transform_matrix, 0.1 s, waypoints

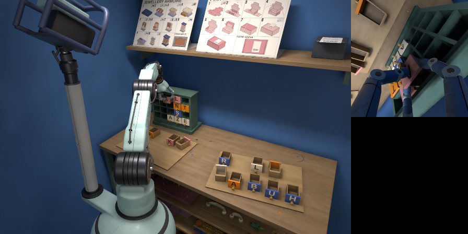R 667 360 259, 39 2 -92, 92 3 39, 34, tips 0 -9 141, 31 12 146, -31 11 146. Base. Camera -458 -532 871, 71 52 -47, 56 -82 -6
matrix: -0.031 0.920 0.390 0.667 1.000 0.027 0.015 0.360 0.004 0.390 -0.921 0.259; gripper: 0.034; thumb: 0.000 -0.009 0.141; index: 0.031 0.012 0.146; middle: -0.031 0.011 0.146
base: 0.000 0.000 0.000

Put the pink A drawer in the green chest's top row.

matrix: -0.031 0.920 0.391 0.666 1.000 0.027 0.016 0.360 0.004 0.391 -0.920 0.259; gripper: 0.020; index: 0.029 0.012 0.145; middle: -0.028 0.011 0.145
base: 0.000 0.001 0.000
